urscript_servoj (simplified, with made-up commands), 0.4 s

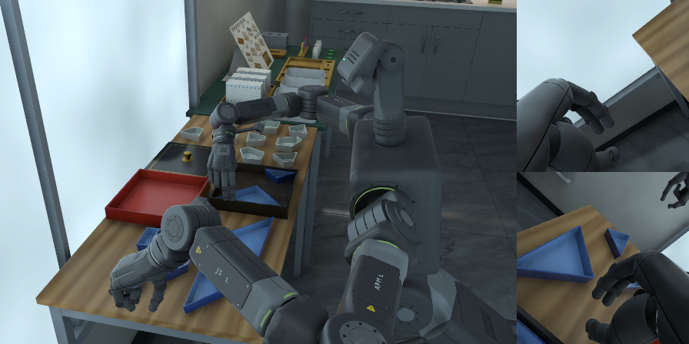R joints 90 55 -82 99 130 -69 -68, 446 -152 85, -8 20 -98, -21 95 21, 22, tips 15 28 124, 23 66 125, 6 66 125, -10 41 66, -22 40 59. L joints 141 84 -118 120 77 -69 39, 465 372 166, 0 0 -100, -100 0 0, 22, tips 15 -28 124, 24 -65 125, 6 -65 125, -10 -40 66, -22 -39 59. Torso joints 173. Base. Camera 145 963 797, 17 -86 -49, -98 -21 2
right: servoj([1.5771, 0.9607, -1.4323, 1.7205, 2.2676, -1.2047, -1.1783])
right: rq_move(195)
right: set_thumb([0.015, 0.028, 0.124])
right: set_index([0.023, 0.066, 0.125])
right: set_middle([0.006, 0.066, 0.125])
right: set_ring([-0.010, 0.041, 0.066])
right: set_little([-0.022, 0.040, 0.059])
left: servoj([2.4641, 1.4633, -2.0605, 2.0998, 1.3524, -1.2046, 0.6758])
left: rq_move(198)
left: set_thumb([0.015, -0.028, 0.124])
left: set_index([0.024, -0.065, 0.125])
left: set_middle([0.006, -0.065, 0.125])
left: set_ring([-0.010, -0.040, 0.066])
left: set_little([-0.022, -0.039, 0.059])
set_torso([0.173])
set_base([0.000, 0.000, 0.0000])

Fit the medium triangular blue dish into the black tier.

right: servoj([1.7340, 0.8740, -1.6154, 2.0185, 1.7138, -0.7672, -0.2298])
right: rq_move(194)
right: set_thumb([0.016, 0.028, 0.124])
right: set_index([0.024, 0.066, 0.125])
right: set_middle([0.007, 0.066, 0.125])
right: set_little([-0.021, 0.039, 0.060])
left: servoj([2.5003, 1.4604, -2.1024, 2.0991, 1.3535, -1.1979, 0.6773])
